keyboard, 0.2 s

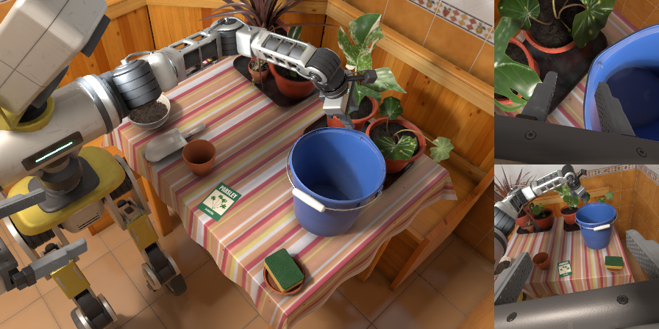R -267 539 311, 70 27 66, 70 -6 -72, 110. L 277 805 781, 49 87 10, -28 26 -92, 46. Camera 1077, 1 79 61, 100 -1 0

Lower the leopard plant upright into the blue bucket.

L> a12 r1 s1 k5 q5 l2
